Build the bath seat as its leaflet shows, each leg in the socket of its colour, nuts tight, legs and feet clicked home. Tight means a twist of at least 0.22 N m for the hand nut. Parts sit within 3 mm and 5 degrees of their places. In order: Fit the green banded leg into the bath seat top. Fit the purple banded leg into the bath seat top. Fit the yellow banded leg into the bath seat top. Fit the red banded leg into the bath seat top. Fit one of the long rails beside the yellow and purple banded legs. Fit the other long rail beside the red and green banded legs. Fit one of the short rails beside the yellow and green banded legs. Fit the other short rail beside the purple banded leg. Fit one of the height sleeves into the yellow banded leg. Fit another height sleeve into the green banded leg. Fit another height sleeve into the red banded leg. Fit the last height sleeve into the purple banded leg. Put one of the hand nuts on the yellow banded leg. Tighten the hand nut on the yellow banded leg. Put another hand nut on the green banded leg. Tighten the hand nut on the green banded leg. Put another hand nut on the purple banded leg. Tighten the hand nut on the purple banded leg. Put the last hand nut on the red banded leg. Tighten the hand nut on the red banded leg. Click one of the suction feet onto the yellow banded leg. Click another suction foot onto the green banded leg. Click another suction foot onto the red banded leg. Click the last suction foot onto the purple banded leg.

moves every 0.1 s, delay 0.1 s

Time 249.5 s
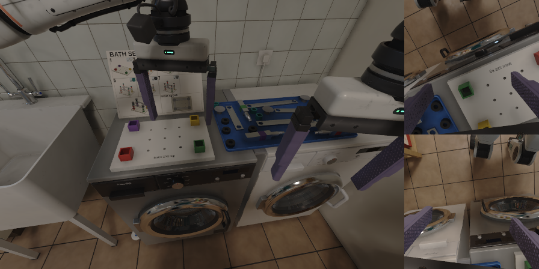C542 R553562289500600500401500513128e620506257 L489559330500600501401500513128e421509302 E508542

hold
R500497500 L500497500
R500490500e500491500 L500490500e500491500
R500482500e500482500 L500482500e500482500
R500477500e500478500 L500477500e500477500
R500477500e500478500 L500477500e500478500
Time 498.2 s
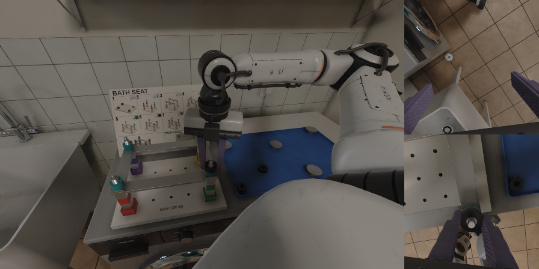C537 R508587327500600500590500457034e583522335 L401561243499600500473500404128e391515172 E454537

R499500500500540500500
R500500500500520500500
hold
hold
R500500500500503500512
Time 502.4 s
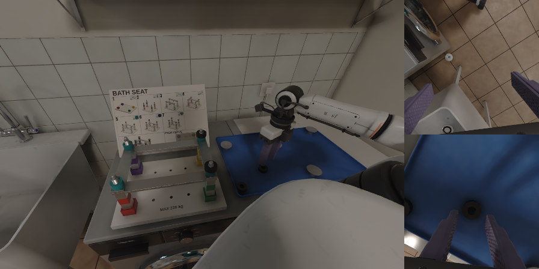C537 R566616359499600500583500556046e616549303 L401561243500600500473500404128e391515172 E454537

R499522501500500499500e498500504
R500522501e498503503
R500517500
R500512500
R500508500
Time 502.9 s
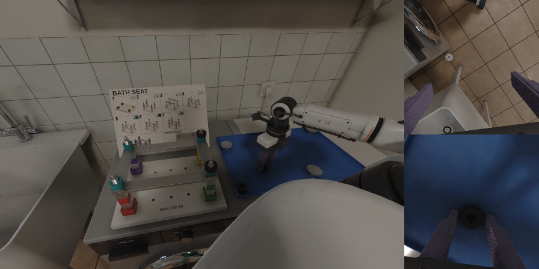C537 R565625360500600500583500556046e616549305 L401561243499600500473500404128e391515172 E454537

R500505500
R500503500
hold
hold
R500500500500500500460
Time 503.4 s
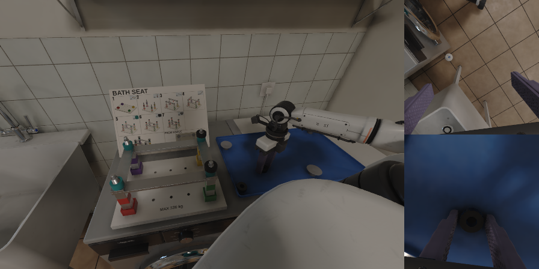C537 R566628360500600500583500556046e616549305 L401561243500600500473500404128e391515172 E454537

R500500500500500500460
R500500500500500500460
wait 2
R500500500500500500464
hold
R500491500
R500478500
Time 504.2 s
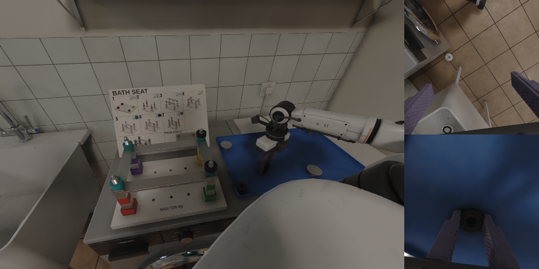C537 R566627360500600500583500556036e616549305 L401561243500600500473500404128e391515172 E454537

R498465499499497500500
R494455499499493500500e498500504
R487451499500490500500e494501510
R478451499500488500500
R470455499499485500500
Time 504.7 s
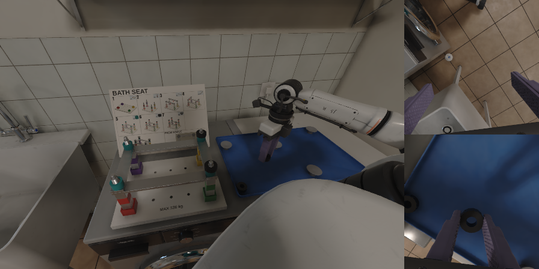C537 R562605360500600501576500565036e614549308 L401561243499600500473500404128e391515172 E454537

R463460499499483499500
R458465499500483500500
R454470498500482500500
R453475498499481500500
R453478499499481500500
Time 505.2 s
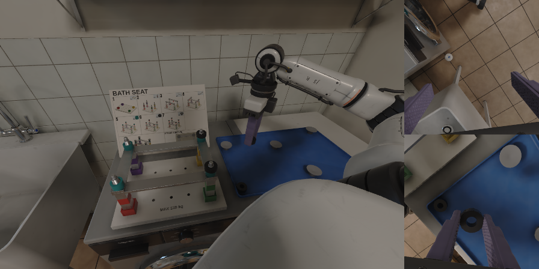C537 R540586359501600500551499586036e600539326 L401561243499600500473500404128e391515172 E454537

R453481499500481501500
R453484498500481501500
R454487498500481501500
R453488498500481501500
R453489499500481501500e461482515
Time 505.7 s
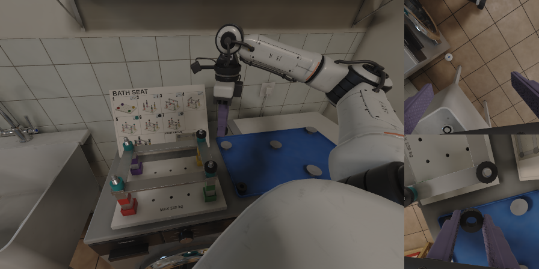C537 R511576358501600499514500599036e580529338 L401561243499600500473500404128e391515172 E454537

R453491499501481501500e460481512
R452492498501481501500
R451493498500481501500
R449494499500481501500
R448495498501482501500
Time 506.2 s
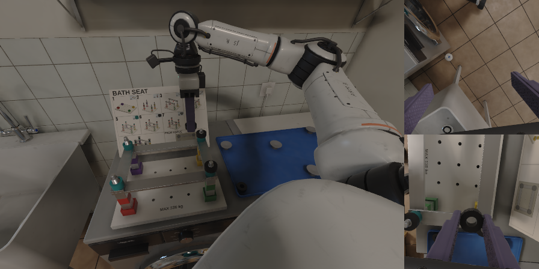C537 R487571357500600499481501598036e556520343 L401561243499600500473500404128e391515172 E454537

R447497498501482501500
R446499498501482500500
R445500499501483500500
R445502499501484501500
R448504499500487502500
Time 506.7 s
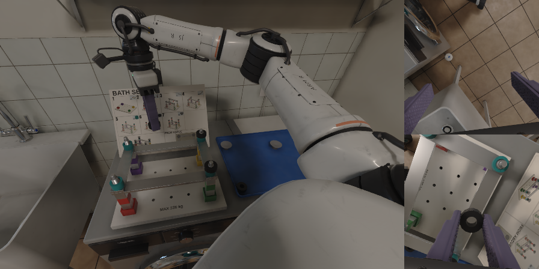C537 R458570356501600500449501586036e526518340 L401561243499600500473500404128e391515172 E454537

R454506499501490501500
R464508499501492501500
R475511500501494501500
R486509501
R495505501
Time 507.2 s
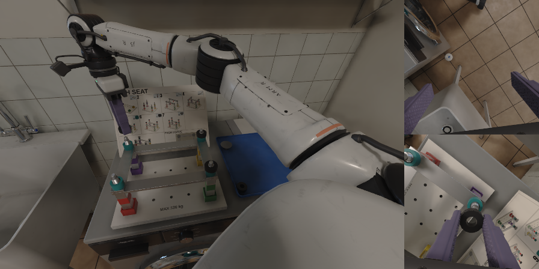C537 R438575355500600500436500576036e508521333 L401561243499600500473500404128e391515172 E454537

hold
R501500501500500500500
hold
hold
R500505499
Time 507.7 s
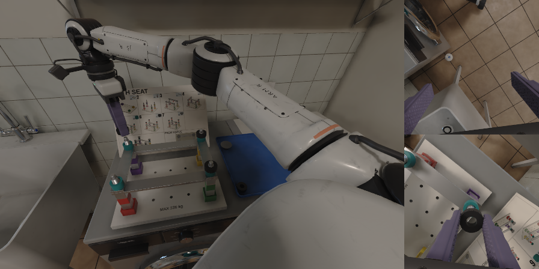C537 R437575355500600500436500576036e508521333 L401561243499600500473500404128e391515172 E454537

R500513499
R500516499
R500514500
R500511500
R500509500
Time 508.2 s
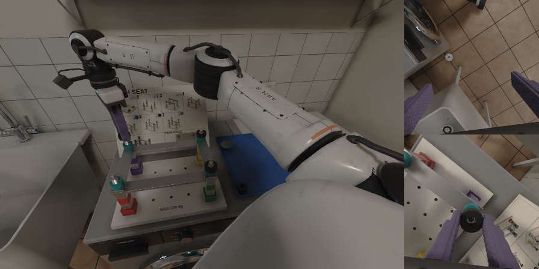C537 R437582355500600500436500576036e509524334 L401561243500600500473500404128e391515172 E454537

R500508500
R500507500
R500504500500514500500
R500501500500537500500
R499500500500551500500e499496499
